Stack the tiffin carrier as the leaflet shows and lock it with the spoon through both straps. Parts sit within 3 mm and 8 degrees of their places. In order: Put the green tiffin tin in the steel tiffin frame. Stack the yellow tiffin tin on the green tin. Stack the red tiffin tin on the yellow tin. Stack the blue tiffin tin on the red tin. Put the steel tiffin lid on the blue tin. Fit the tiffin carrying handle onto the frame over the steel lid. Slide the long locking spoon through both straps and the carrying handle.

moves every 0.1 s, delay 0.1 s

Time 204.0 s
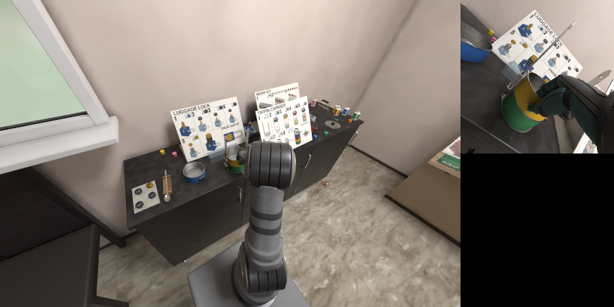C542 R510646392481593531460464585000t513534605i518546605m505544603e515558303 E470542

Rt499501500i500498500m500499500
Rt500499500i500501500m500501500
Ri500502500
Rt500499499i500502499m500502499
Rt500498500i500503500m500502500
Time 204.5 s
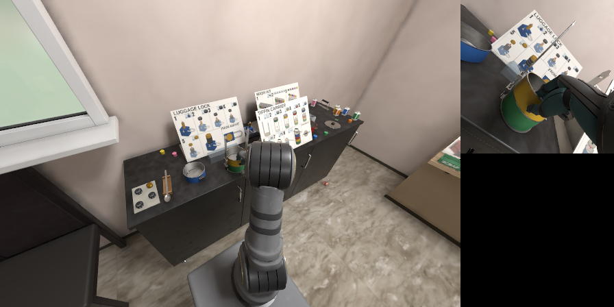C542 R510646392481593531460464584003t513531605i518548605m505546604e515558303 E470542

Rt500493499i500506500m500506500
Rt500489499i500510500m500511501
R500495500t499491499i500507500m499509501
R500486500t499495500
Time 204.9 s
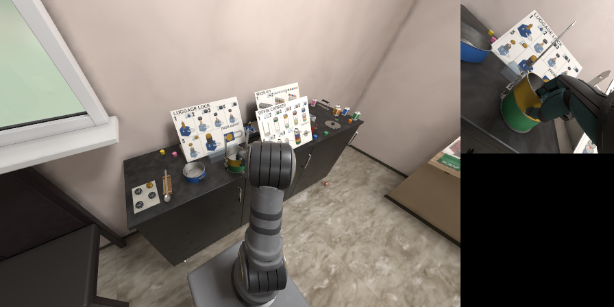C542 R510646392481593531460464584021t513522604i518556605m504556604e515558303 E470542

R501475499m499502501
R502468499
R505466492
R511469481
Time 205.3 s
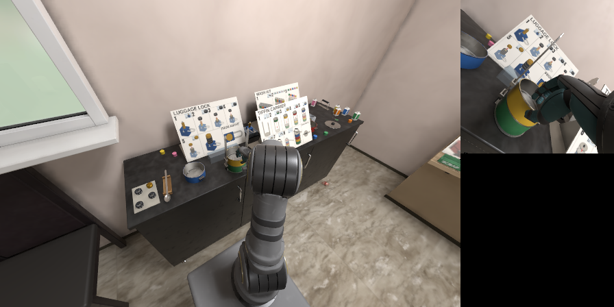C542 R511636391481593531460464584024t512521604i518557605m503558605e516555296 E470542

R515475473
R516483472499500500500
R512490479
hold
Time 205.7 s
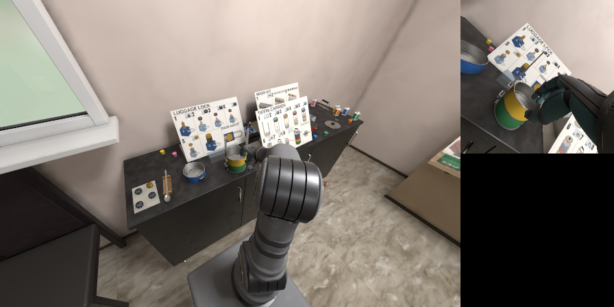C542 R515629382481593531461464585024t512521604i518557605m503558605e518552285 E470542

hold
R500500500
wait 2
B500499500
B500495500
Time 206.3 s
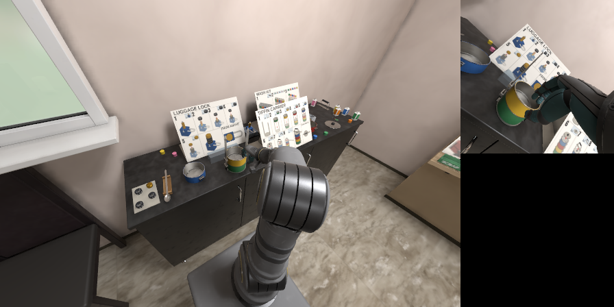C542 R516629381481593530460465585024t512521604i518557605m503558605e518552283 E470542

B501489500
B501483500
B502476500
B502470500
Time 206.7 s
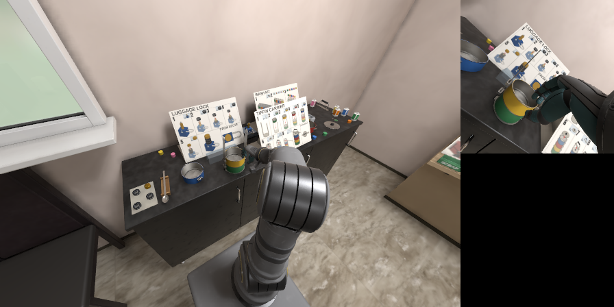C542 R516629381481593530460465585024t512521604i518557605m503558605e519552284 E470542

B503464500
B503459500
B504453500
B504448500
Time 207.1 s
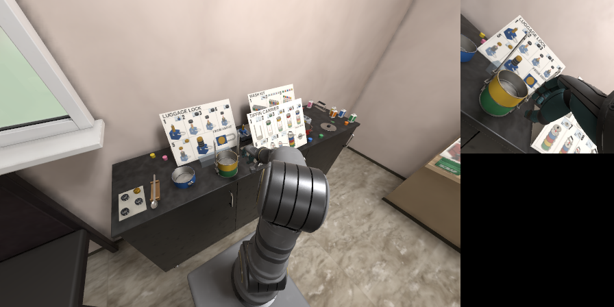C542 R516629381481593530460465585024t512521604i518557605m503558605e520552285 E470542

B504443500
B504438500
B505434500
B505431500
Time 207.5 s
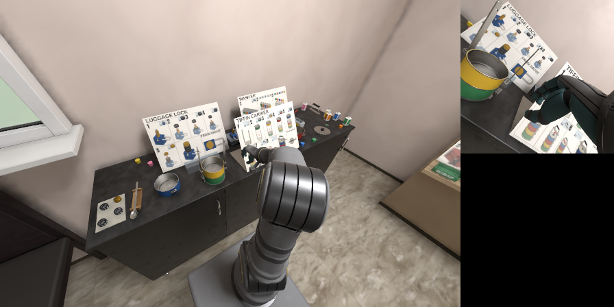C542 R516629381481593530460465585024t512521604i518557605m503558605e521552285 E470542

B505428500
B506425500
B506423500
B506421501
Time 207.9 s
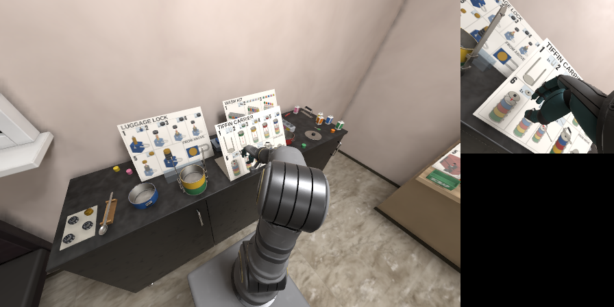C542 R516629381481593530460465585024t512521604i518557605m503558605e521552286 E470542

B506420501
B506419500
B506419500
B506420500
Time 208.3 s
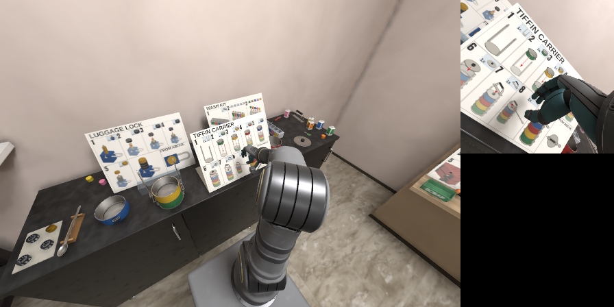C542 R516629381481593530460465585024t512521604i518557605m503558605e521552285 E470542

B506421500
B505422500
B505424500
B505427500
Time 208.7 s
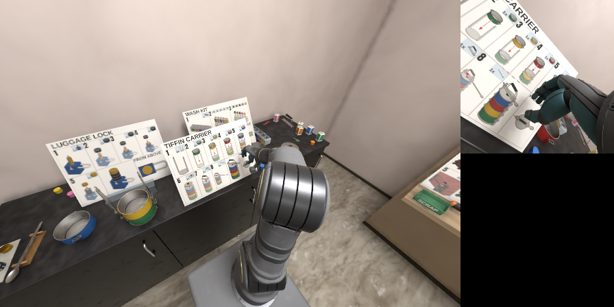C542 R516629381481593530460465585024t512521604i518557605m503558605e521552285 E470542

B506430500
B505433500
B505437500
B504441500
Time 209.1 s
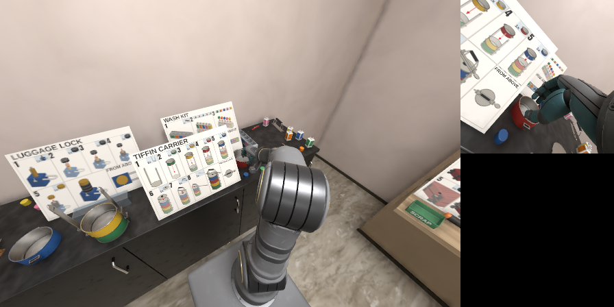C542 R516629381481593530460465585024t512521604i518557605m503558605e520552285 E470542

B504446500
B504450500
B503456500
B503461500
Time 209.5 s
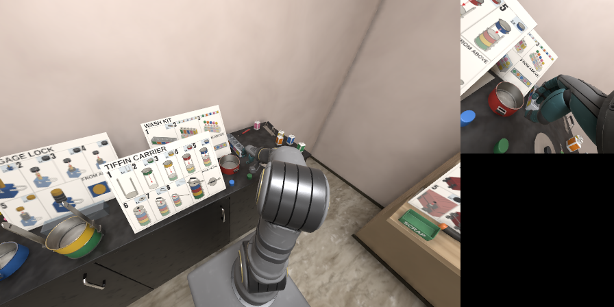C542 R516629381481593530460465585024t512521604i518557605m503558605e519552284 E470542

B502468500
B502474500
B501480500
B501486500
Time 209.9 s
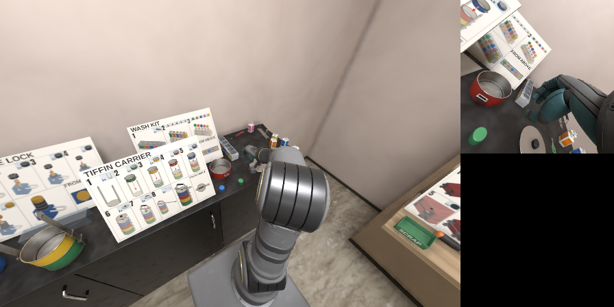C542 R516629381481593530460465585024t512521604i518557605m503558605e518552284 E470542

B501493500
hold
hold
hold
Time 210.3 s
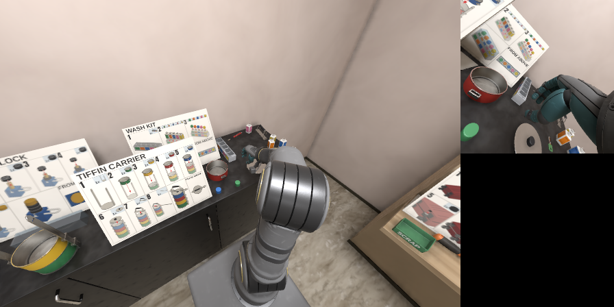C542 R516629381481593530460465585024t512521604i518557605m503558605e518552283 E470542

hold
E503500
E520499
E551499
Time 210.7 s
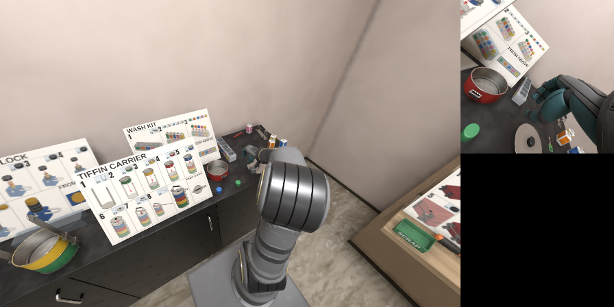C542 R518629381482593531462465585024t512521604i518557605m503558605e518552283 E471542

E586499
E613499
E623499
E614499
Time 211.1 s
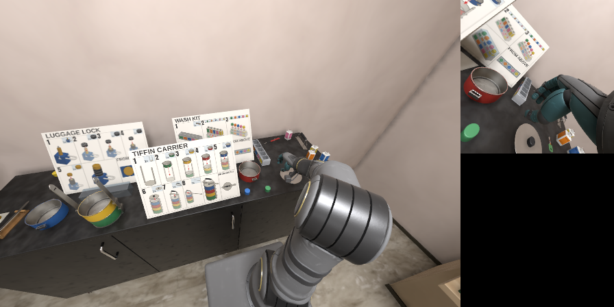C542 R573629361494593535496465593024t512521604i518557605m503558605e537552270 E493542

E586499
hold
hold
hold
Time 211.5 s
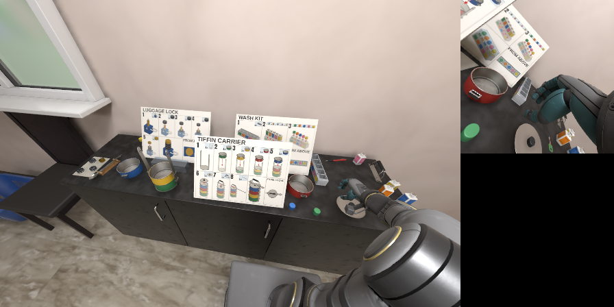C542 R607629333505593535523465591024t512521604i518557605m503558605e546552257 E509542

hold
hold
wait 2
R499500502500495500500
R498501505500489500500
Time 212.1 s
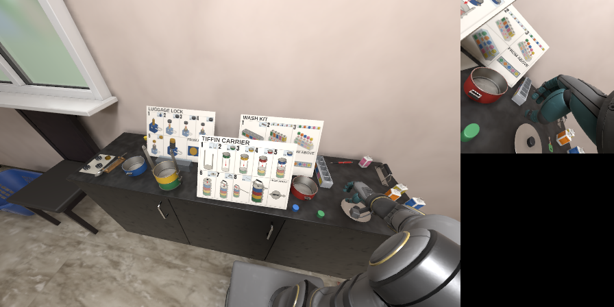C542 R608629333505593535523465591024t512521604i518557605m503558605e547552257 E510542

R497502509500483500500
R496503512500480499500
R495504514501478499500
R494505514501477499500
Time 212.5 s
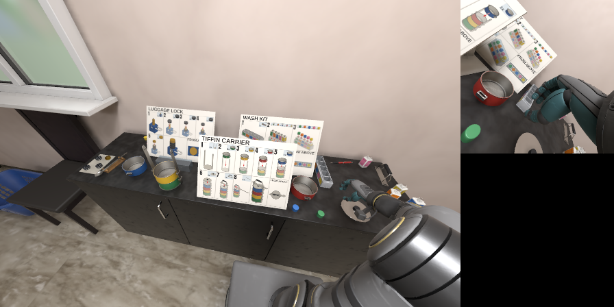C542 R606630336498593536502464593024t512521604i518557605m503558605e552554263 E510542

R493505515501477500500
R493506516500477500500
R493506516500478500500
R493507516500478499500
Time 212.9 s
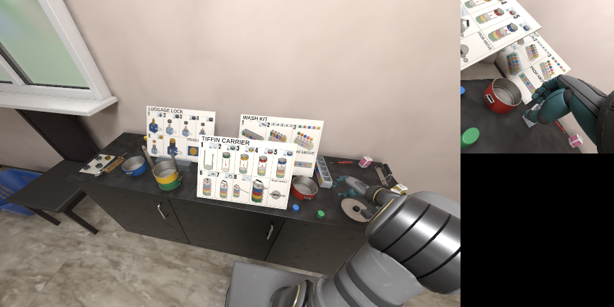C542 R603632341488593534476464590024t512521604i518557605m503558605e559558271 E510542

R493507516501477499500
R492508517501477500500
R493509517501477500500
R493509516500478500500
